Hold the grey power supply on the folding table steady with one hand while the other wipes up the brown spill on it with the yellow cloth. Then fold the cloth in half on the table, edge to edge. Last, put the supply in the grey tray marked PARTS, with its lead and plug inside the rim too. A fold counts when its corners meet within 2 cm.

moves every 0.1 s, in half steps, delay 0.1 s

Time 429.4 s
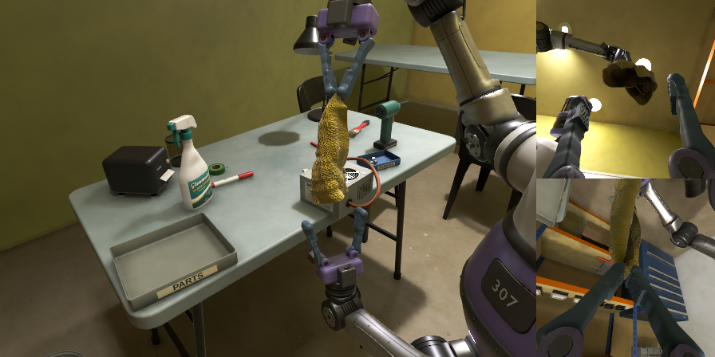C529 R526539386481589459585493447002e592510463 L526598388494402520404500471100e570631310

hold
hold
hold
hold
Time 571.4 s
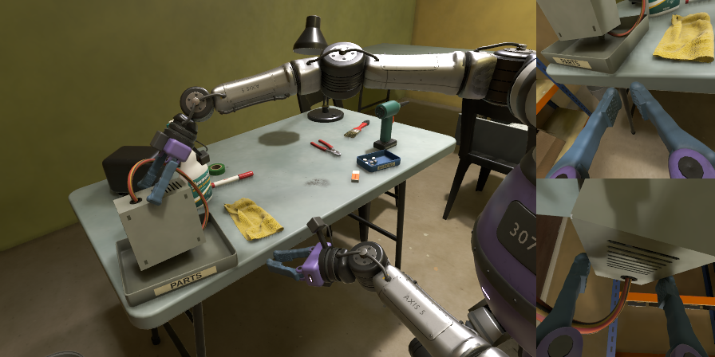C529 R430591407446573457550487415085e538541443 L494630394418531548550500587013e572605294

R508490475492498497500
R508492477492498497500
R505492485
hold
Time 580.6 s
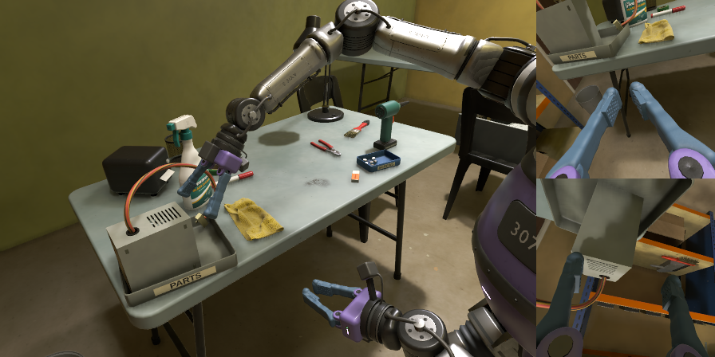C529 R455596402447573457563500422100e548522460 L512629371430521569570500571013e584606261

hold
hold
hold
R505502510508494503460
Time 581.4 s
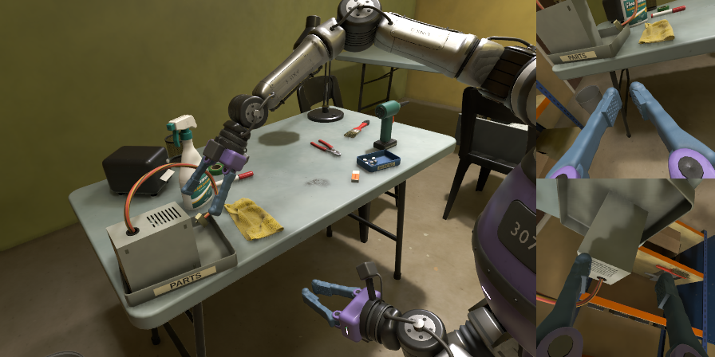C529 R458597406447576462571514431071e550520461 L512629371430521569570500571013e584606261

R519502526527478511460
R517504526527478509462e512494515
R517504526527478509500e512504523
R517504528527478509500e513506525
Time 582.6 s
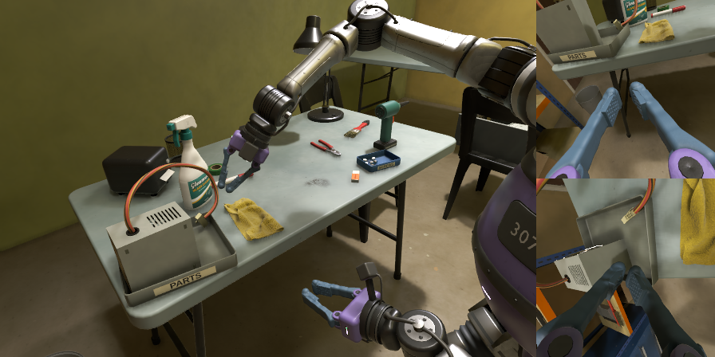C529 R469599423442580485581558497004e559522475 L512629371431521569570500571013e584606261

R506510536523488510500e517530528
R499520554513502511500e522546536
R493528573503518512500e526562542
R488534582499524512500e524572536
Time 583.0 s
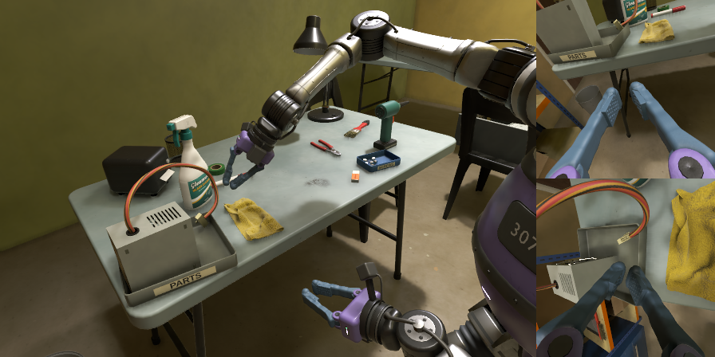C529 R469603434436576494576564508004e563530482 L512629371430521569570500571013e584606261

R482536582501526512500e521560526
R480536580501526512500e516546517
R480534576499524512500e511542511 Le498500498
R478534563499520512500e502538504 Le498498500
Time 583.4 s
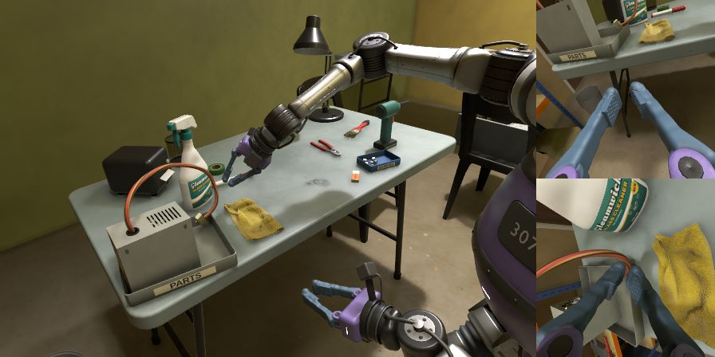C529 R466609450430571506571570495004e567543488 L512629371431521569570500571013e584606261

R474534545501516508500e495538494
R470532523500508504500e487536487 L500500500
R469532511e480532482
R468528501e480526480
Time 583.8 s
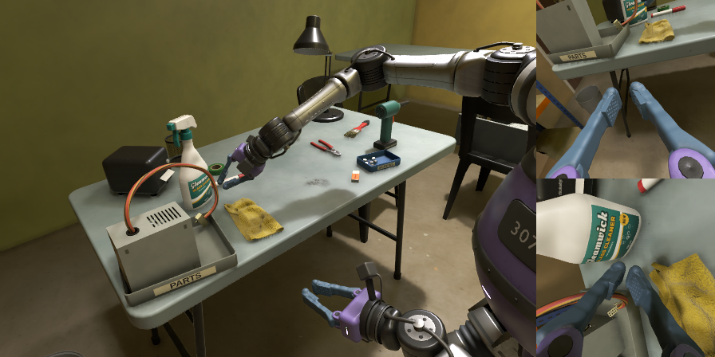C529 R459618460427567514566574487004e567551488 L512629371431521569570500571013e584606261

R470526497e476518476
R475518488
R480508482
R484502480
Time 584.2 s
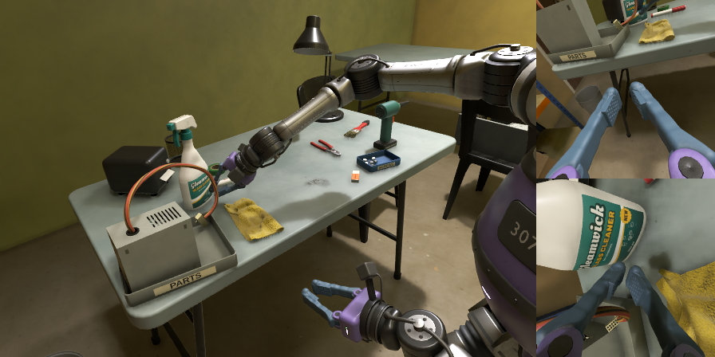C529 R453623459427567514566574487004e562555483 L512629371430521569570500571013e584606261

R486500479
R486500477
R485500475
R486500477
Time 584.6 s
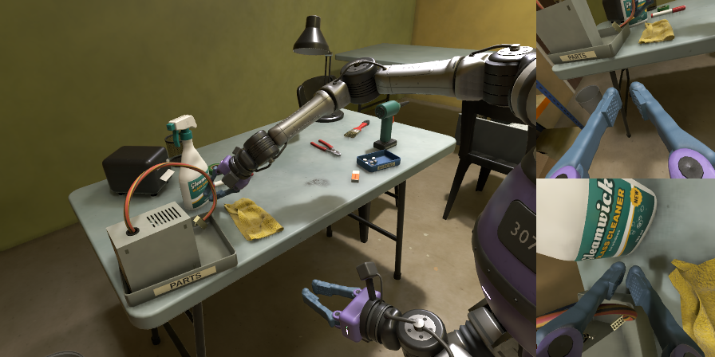C529 R450623454427567514566574487004e558556479 L512629371430521569570500571013e584606261

R486498477
R486498477
R485498475
R486498477
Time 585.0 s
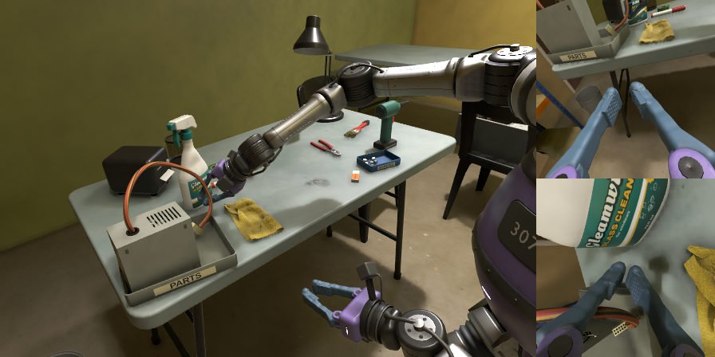C529 R447623450427567514566574487004e555557475 L512629371430521569570500571013e584606261

R486498477
R491498487
hold
hold
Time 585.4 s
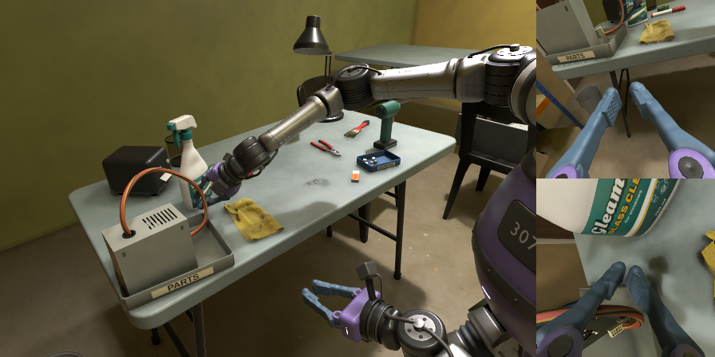C529 R445623446427567514566574487004e552558471 L512629371430521569570500571013e584606261

hold
R507498513500500500509
R517492524e514488523
R528486517e521484530
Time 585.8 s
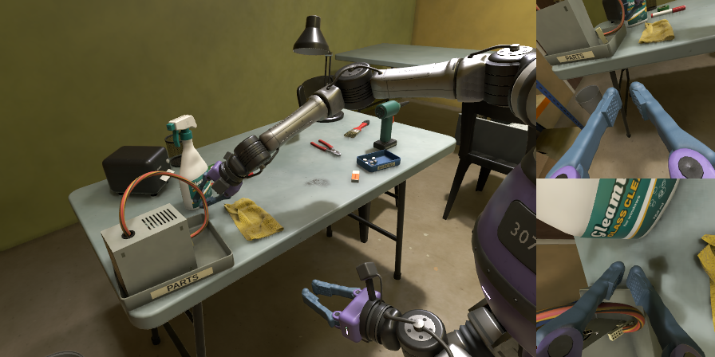C529 R446622448427567514566574487012e553558472 L512629371431521569570500571013e584606261

R538482500e521486530
R554480480
R563476464e529500531
R559476450500504498500e518508516
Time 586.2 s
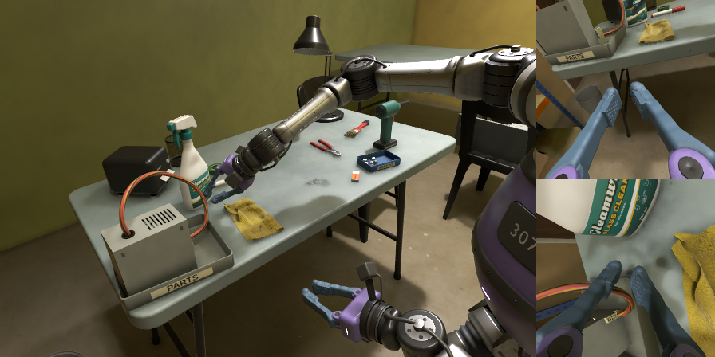C529 R456618446427567514565575487013e558555479 L512629371431521569570500571013e584606261

R544486441499508494500e495504494
R515502434497512486500e466502463
R487514431494518479500e443502433
R475522430494520477500
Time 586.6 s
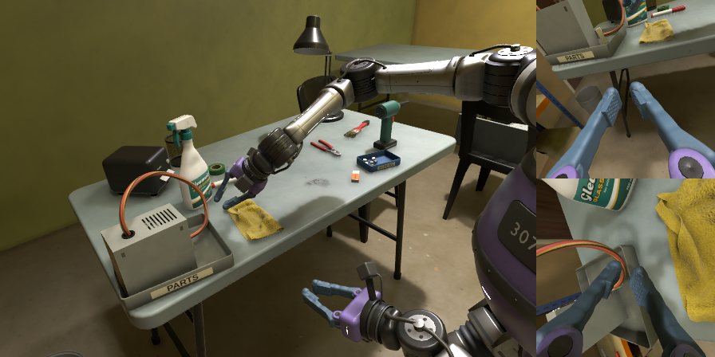C529 R463616435431570517568571483013e557556478 L512629371430521569570500571013e584606261

R473524432494520479500
R475524448494516482500
R477524468497510488500
R479526488
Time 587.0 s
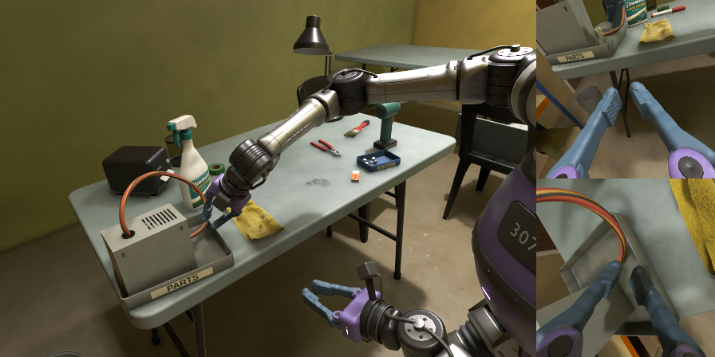C529 R456621420447582522576557468013e546558460 L512629371430521569570500571013e584606261

R478528498
R478528502500500500500
R480524504
R488514503
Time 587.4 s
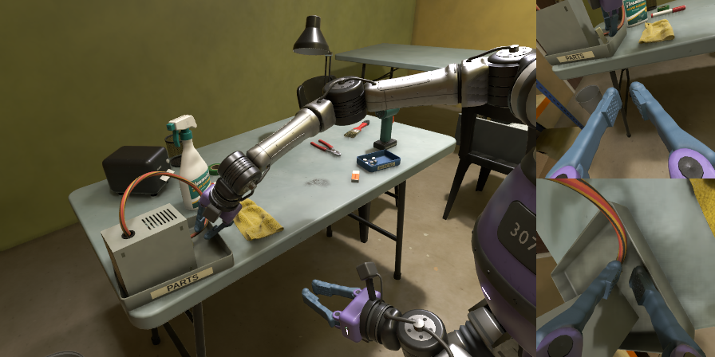C529 R452627419449583523576556467013e543561453 L512629371430521569570500571013e584606261

hold
hold
hold
hold
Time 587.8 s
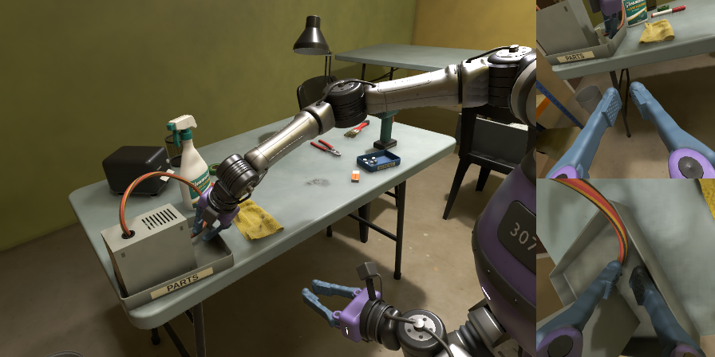C529 R451629420449583523576556468013e542562452 L512629371430521569570500571013e584606261

R494500505
R487500511
R483500514
R483500512
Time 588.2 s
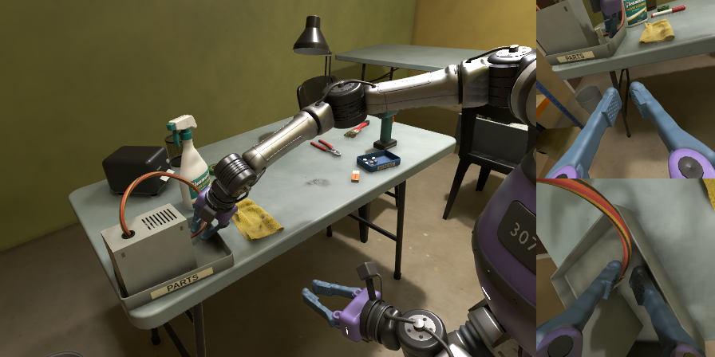C529 R449629421449583523576556468013e542562451 L512629371430521569570500571013e584606261

R483500512
R483500514
R483498512
R483498510
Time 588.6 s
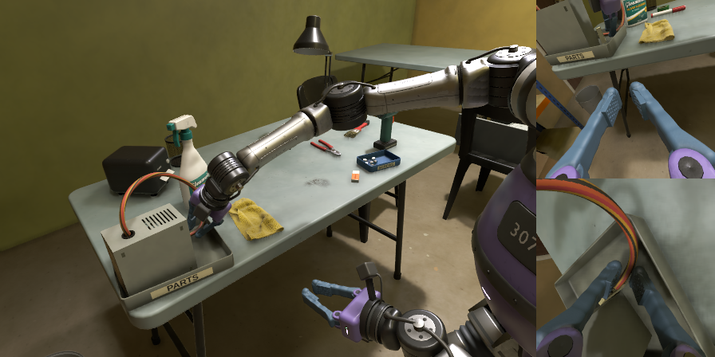C529 R445629424449583523576556467013e542563449 L512629371430521569570500571013e584606261

R482500506500496504500
R482502504501490506500
R480502500503486510500
R478500498503482512500
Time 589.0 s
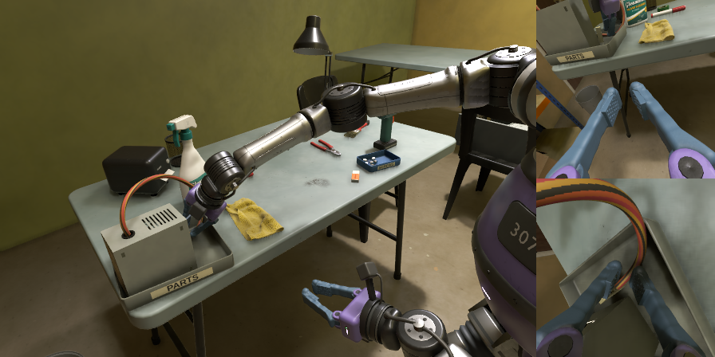C529 R442629425446582521576558470013e541564448 L512629371430521569570500571013e584606261

R478500496503480512500
R480500498503482512500
R481500496503484512500
R483500496503486510500
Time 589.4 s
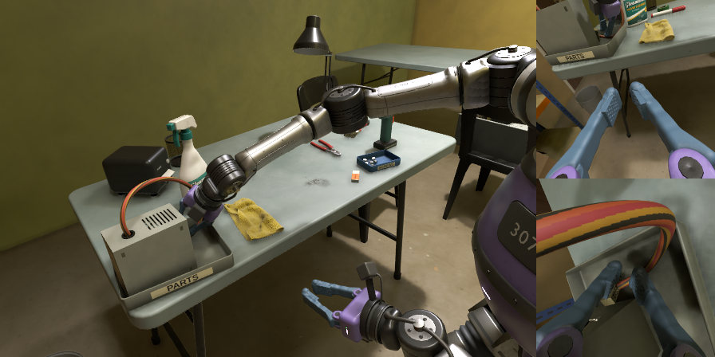C529 R437629425436575514574566483013e542565449 L512629371430521569570500571013e584606261

R490502497503490506500
hold
hold
hold
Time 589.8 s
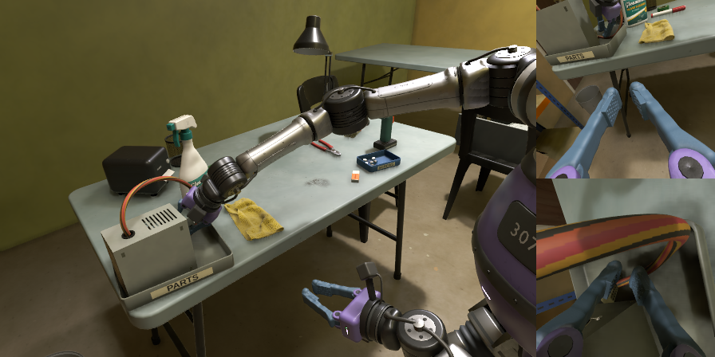C529 R435629424432573511572569489013e542566449 L512629371430521569570500571013e584606261

R510494501
R522488500
R526486499
R526486499e509482529
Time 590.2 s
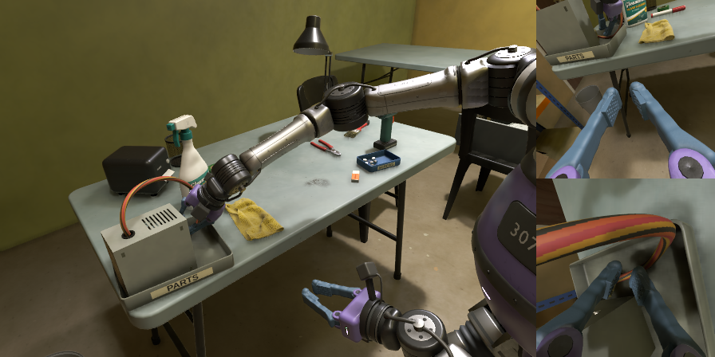C529 R438627424432573511572569489013e543565452 L512629371431521569570500571013e584606261

R528484501
R532482503500502502500
R543478508500502504500
R552472513501502506500
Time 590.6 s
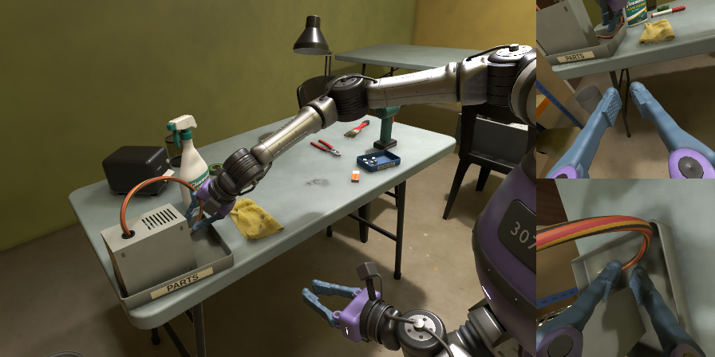C529 R445624424431572512571570488013e546561460 L512629371431521569570500571013e584606261

R558470516501504506500
R558470516501504506500
R550474515501502506500e528486543
R541480512501502506500e524486534
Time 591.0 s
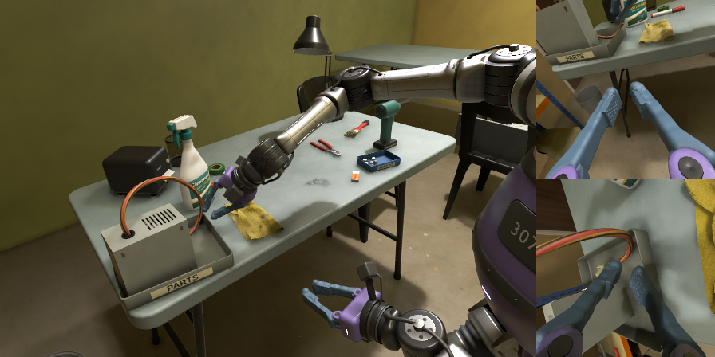C529 R457617428428568514567573487013e553559472 L512629371431521569570500571013e584606261

R525488508
hold
hold
hold
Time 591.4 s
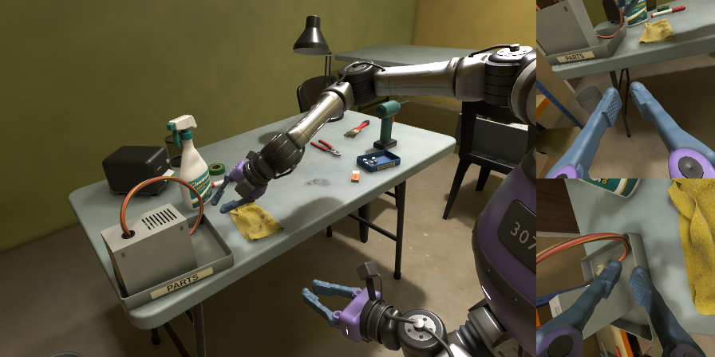C529 R462615429427567515565575487013e556557477 L512629371430521569570500571013e584606261

R488504519
R476510539
R469514553
R466514558
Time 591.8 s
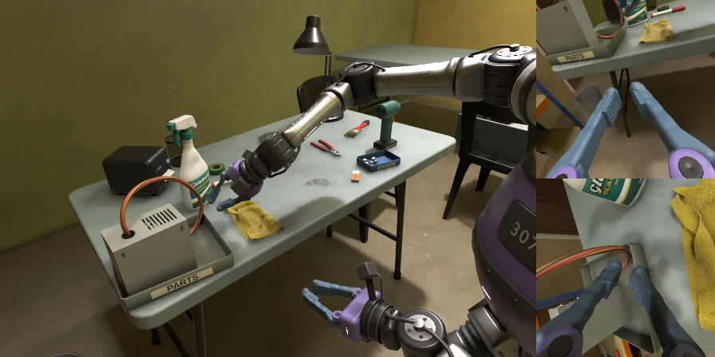C529 R458616435427567515566574487013e557558477 L512629371430521569570500571013e584606261

R463512556
R463512548e495498494
R463514530
R463512512
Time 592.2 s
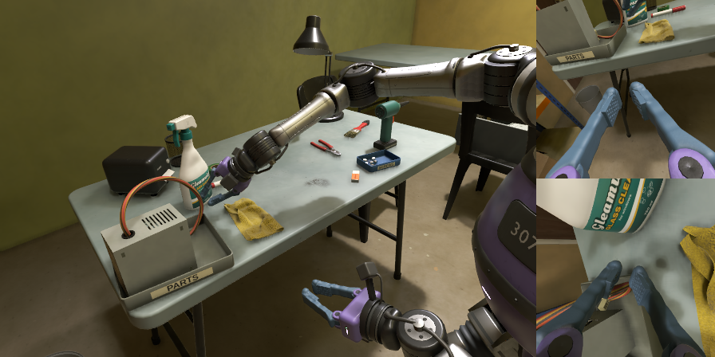C529 R450619446427567515566574487013e557558477 L512629371430521569570500571013e584606261

R468510499
R473506495
R481502490
R486500485
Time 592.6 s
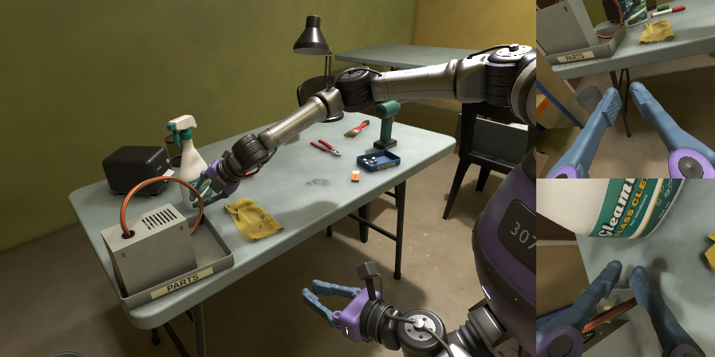C529 R443621446427567515566574487013e553560472 L512629371430521569570500571013e584606261

R490498483
R490498483
R490498483
R488498481
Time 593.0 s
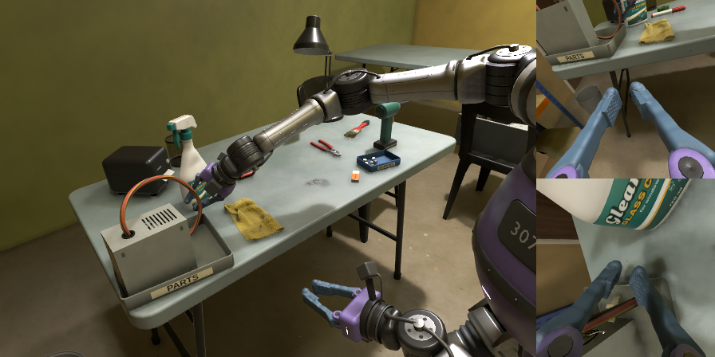C529 R441621442427567515565574487013e550560468 L512629371430521569570500571013e584606261

R488498481
R490498481
R490498483
R490498485
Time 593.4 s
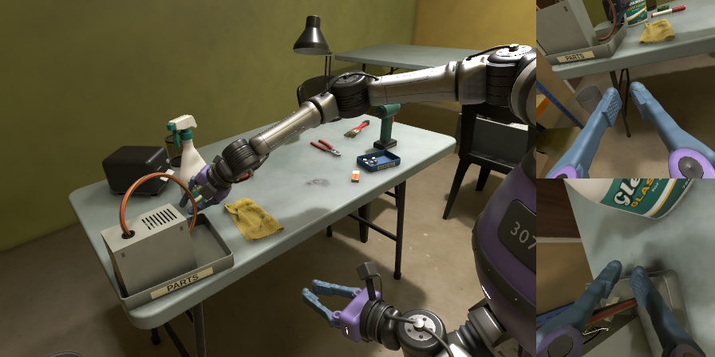C529 R439621438427567515565574487013e548561464 L512629371430521569570500571013e584606261

R495498488
hold
hold
hold
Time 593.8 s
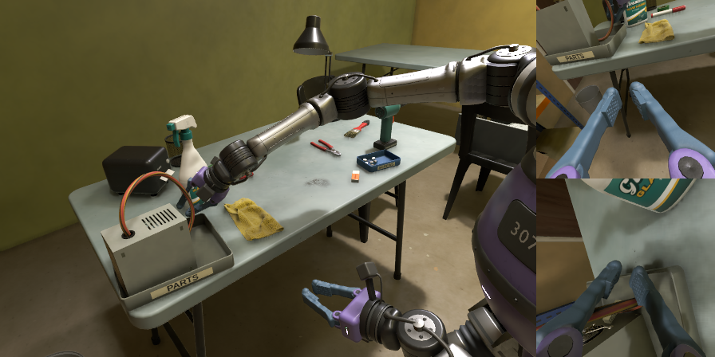C529 R438621437427567515565574487013e547561462 L512629371430521569570500571013e584606261

hold
R501500508
R504502516
R504502520
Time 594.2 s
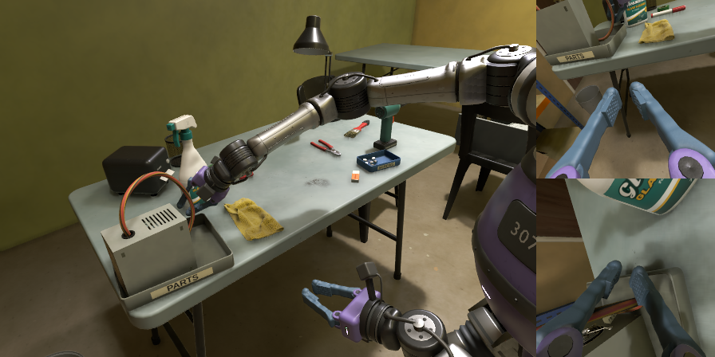C529 R438621438427567515565575487013e547561463 L512629371430521569570500571013e584606261

R504502520e505492512
R508502519
R514498517
R529488513
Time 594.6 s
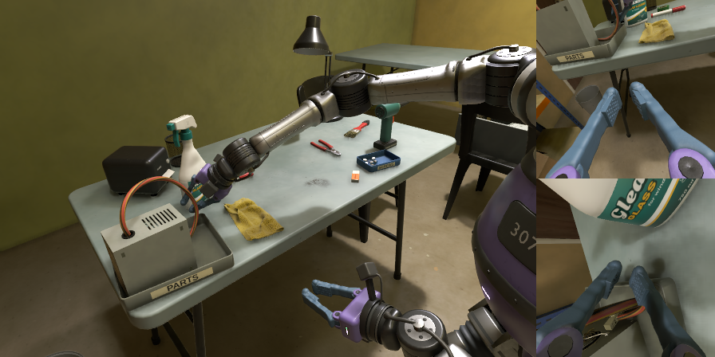C529 R439621442427567515565575487013e549560466 L512629371430521569570500571013e584606261

R543480508
R553474503
R556472496
R559464486
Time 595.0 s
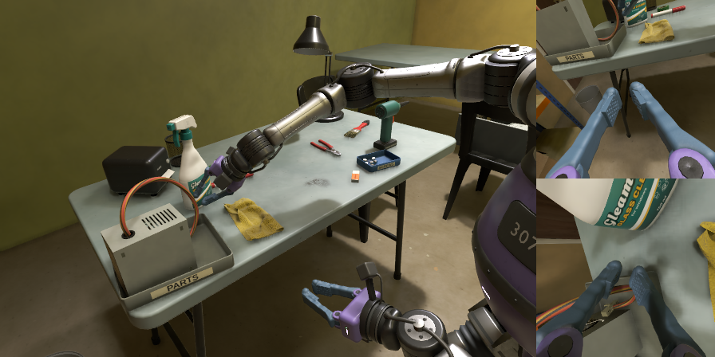C529 R449616443427567515565575487013e554558474 L512629371431521569570500571013e584606261

R564458473e525478532
R567454465e521472526
R565454463
R555460466
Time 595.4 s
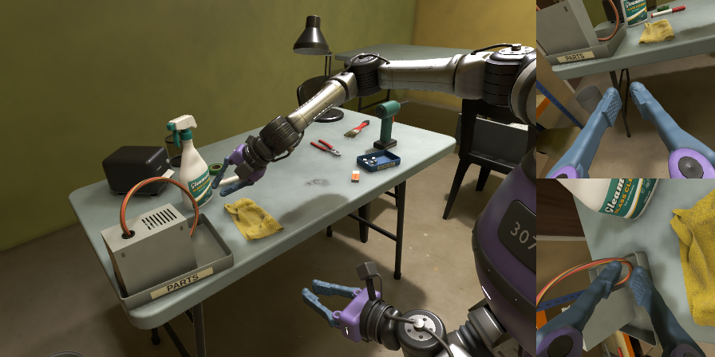C529 R463607437427566515565575487013e561553482 L512629371431521569570500571013e584606261

R544466474
R525482485
hold
hold
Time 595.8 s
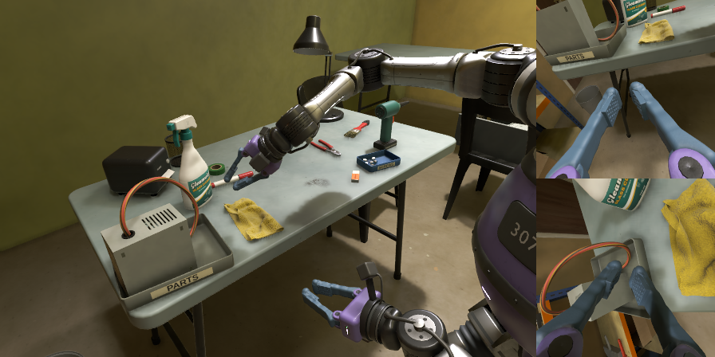C529 R471601433427567515565575487013e563551485 L512629371430521569570500571013e584606261

hold
R479514510
R454530523
R437542532
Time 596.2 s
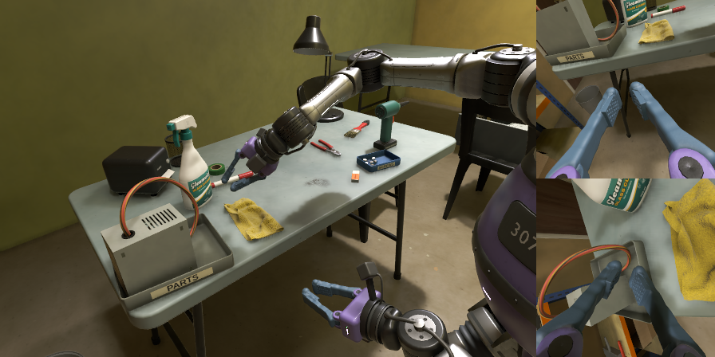C529 R468603434427567515565574487013e563552484 L512629371430521569570500571013e584606261

R429546537e477512476
R429546535
R435538531
R446530522
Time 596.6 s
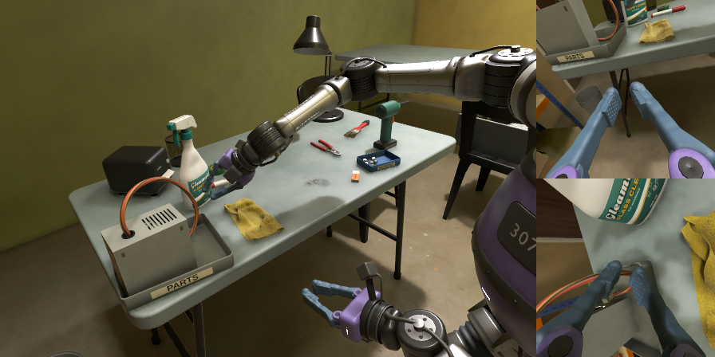C529 R455612441427567515566574487013e558555479 L512629371430521569570500571013e584606261

R455522511
R460518504
R466516499
R479512492
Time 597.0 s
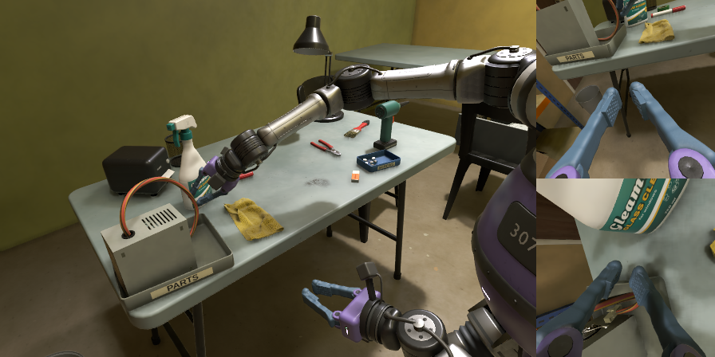C529 R443618444427567515566574487013e553559472 L512629371430521569570500571013e584606261

R490508485
R496504482
R498504478
R498504478
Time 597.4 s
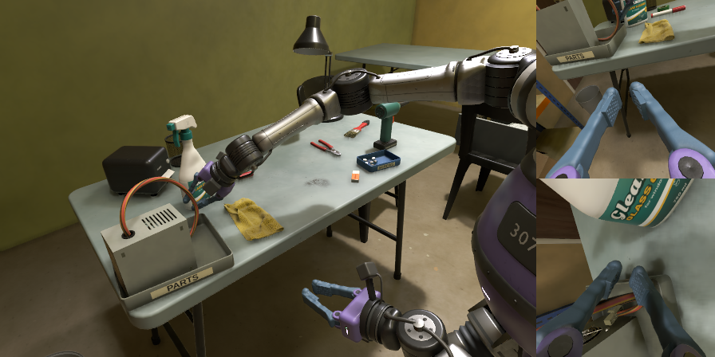C529 R441620441427567515566574487013e550560468 L512629371430521569570500571013e584606261

R496504480e490496485
R496504480
R498504478
R498506480
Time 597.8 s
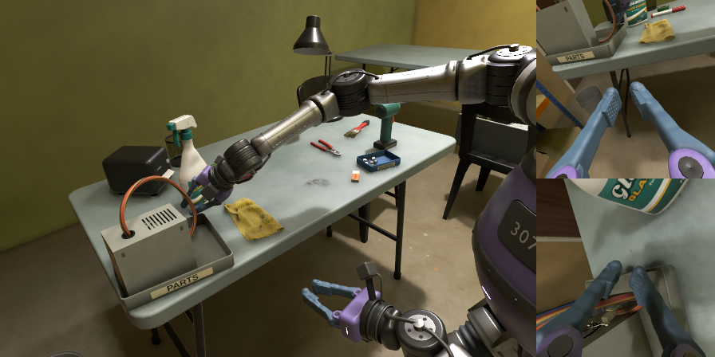C529 R440621437427567515565574487013e548560465 L512629371430521569570500571013e584606261

R496506480
R498504484
hold
hold
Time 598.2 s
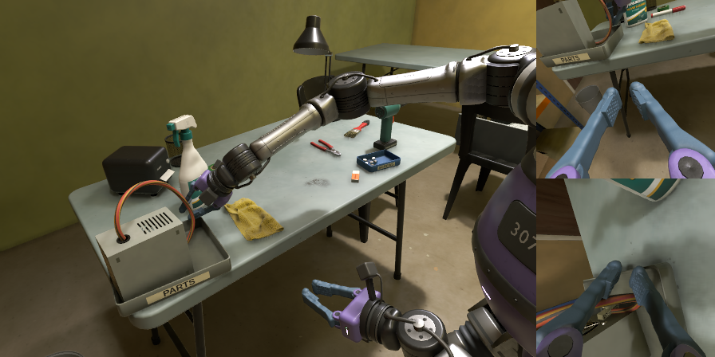C529 R440622433427567515565574487013e547561462 L512629371430521569570500571013e584606261

hold
R501500510
R504500518
R504500522
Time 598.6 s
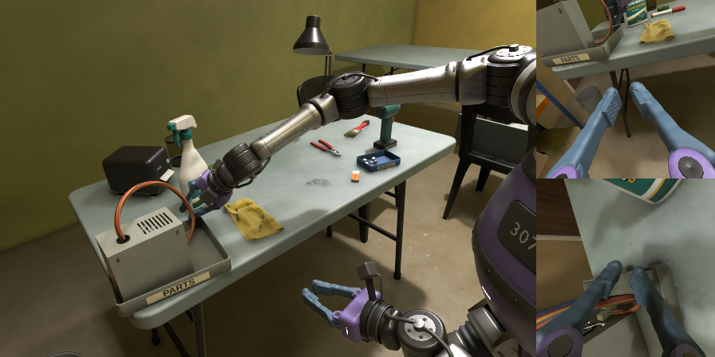C529 R440622435427567515565574487013e547561463 L512629371430521569570500571013e584606261

R504500520
R506500519
R512496519
R525488514
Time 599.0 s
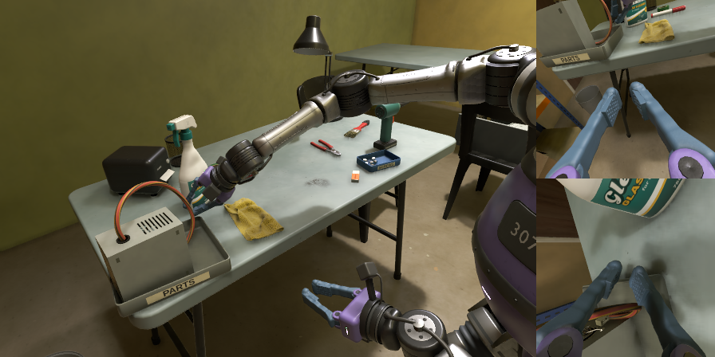C529 R441622439427567515565574487013e549561466 L512629371430521569570500571013e584606261

R539480508
R549476503
R552472499e526476540
R555464490
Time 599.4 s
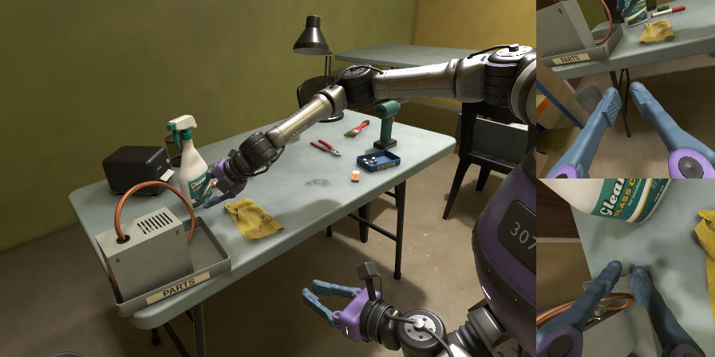C529 R451617440427567515565575487013e554559474 L512629371431521569570500571013e584606261

R558458482
R562452476
R561450472
R554456474
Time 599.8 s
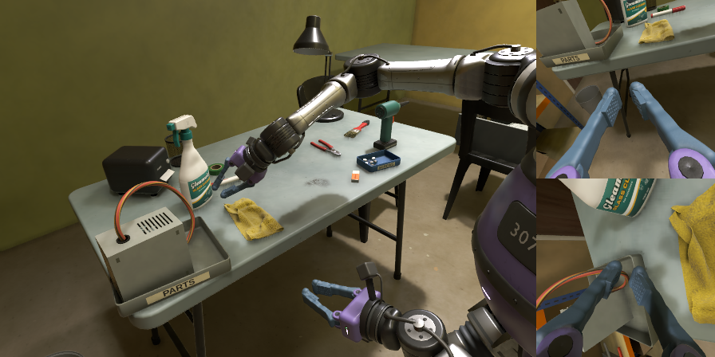C529 R464607436427566515565575487013e560554482 L512629371431521569570500571013e584606261

R540466480
R521482488
R506494495
R500500500
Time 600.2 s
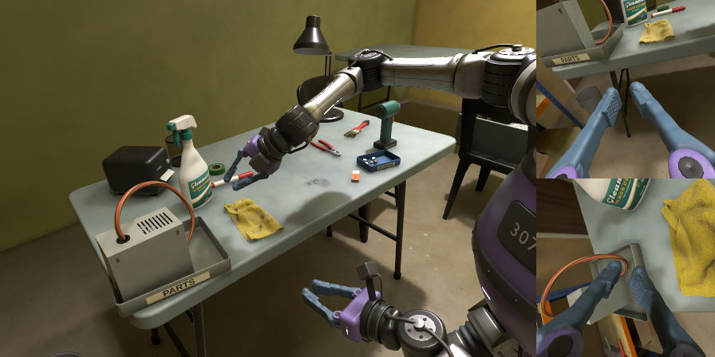C529 R471601433427567515565575487013e563552485 L512629371430521569570500571013e584606261

hold
R502498500500500500540 L502500498500500500540
R514488497500500500540 L507500487500500500540
R528476495500500500540e511486511 L515500472500500500540
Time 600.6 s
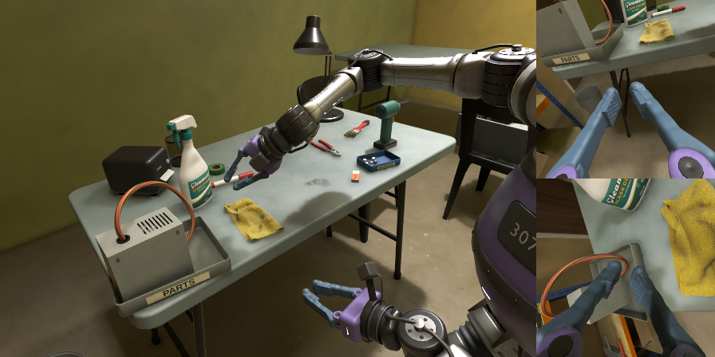C529 R471601433427567515565574487013e563552485 L512629371431521569570500571013e584606261

R539468492500500500540e513480513 L520500462500500500540
R545462491500500500528 L522500460500502500540
R547462491 L522500458500502500526
R545460491 L522500458
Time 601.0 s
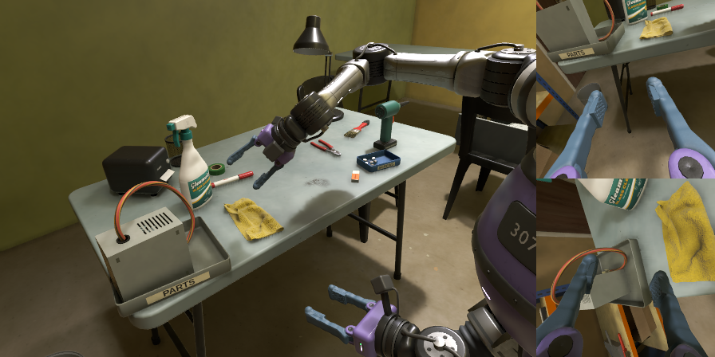C529 R481593431427566515565575487079e566548488 L516629362431521569571500571053e588605254

R541466492 L522502462
R534472495 L517500468
R518486498 L510500483
hold
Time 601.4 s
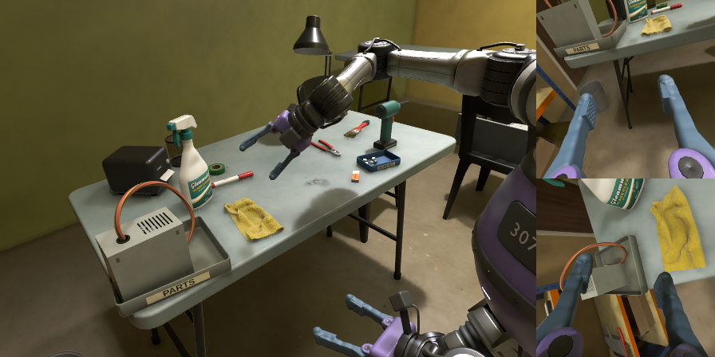C529 R489586429427566515565575487080e570546490 L521629354431521569571500571079e595604246

hold
hold
hold
hold
